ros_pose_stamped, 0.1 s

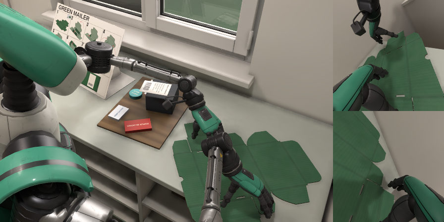R 546 -245 828, -18 -27 -95, 86 -51 -1, 96, tips 15 -12 123, 21 100 126, 4 106 125, -13 107 122, -28 104 102. L 563 15 818, 5 -9 -99, -22 97 -10, 96, tips 16 11 123, 21 -106 124, 4 -106 125, -13 -107 122, -28 -104 102. Base. Camera 136 -596 1618, 31 68 -66, 91 -41 1
right_pose: {position: {x: 0.5465, y: -0.2450, z: 0.8283}, orientation: {x: 0.857, y: 0.488, z: -0.147, w: 0.075}}
right_gripper: {position: 0.0960}
right_thumb: {thumb_x: 0.0150, thumb_y: -0.0123, thumb_z: 0.1230}
right_index: {index_x: 0.0215, index_y: 0.1004, index_z: 0.1258}
right_middle: {middle_x: 0.0040, middle_y: 0.1063, middle_z: 0.1253}
right_ring: {ring_x: -0.0125, ring_y: 0.1067, ring_z: 0.1216}
right_little: {little_x: -0.0281, little_y: 0.1044, little_z: 0.1022}
left_pose: {position: {x: 0.5633, y: 0.0146, z: 0.8184}, orientation: {x: -0.110, y: 0.993, z: -0.048, w: 0.018}}
left_gripper: {position: 0.0960}
left_thumb: {thumb_x: 0.0156, thumb_y: 0.0112, thumb_z: 0.1233}
left_index: {index_x: 0.0211, index_y: -0.1057, index_z: 0.1242}
left_middle: {middle_x: 0.0040, middle_y: -0.1062, middle_z: 0.1253}
left_ring: {ring_x: -0.0125, ring_y: -0.1069, ring_z: 0.1215}
left_little: {little_x: -0.0281, little_y: -0.1044, little_z: 0.1022}
base: {forward: 0.0000, left: 0.0000, turn_left: 0.000}

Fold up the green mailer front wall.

right_pose: {position: {x: 0.5416, y: -0.2392, z: 0.8323}, orientation: {x: 0.843, y: 0.523, z: -0.111, w: 0.061}}
right_thumb: {thumb_x: 0.0149, thumb_y: -0.0120, thumb_z: 0.1231}
right_index: {index_x: 0.0214, index_y: 0.1056, index_z: 0.1241}
right_ring: {ring_x: -0.0126, ring_y: 0.1067, ring_z: 0.1216}
left_pose: {position: {x: 0.5702, y: -0.0111, z: 0.8142}, orientation: {x: -0.032, y: 0.999, z: -0.034, w: 0.023}}
left_thumb: {thumb_x: 0.0156, thumb_y: 0.0117, thumb_z: 0.1232}
base: {forward: 0.0002, left: -0.0002, turn_left: 0.000}
